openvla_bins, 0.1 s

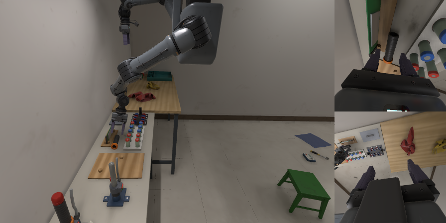R -315 -535 1345, -3 89 45, -3 -45 89, 94. L -324 131 1122, -20 97 13, 97 17 19, 54. Base. Camera 1487, 3 -89 -45

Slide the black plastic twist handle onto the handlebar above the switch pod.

128 128 128 128 128 128 255 126 137 131 128 128 128 146 128 128 128
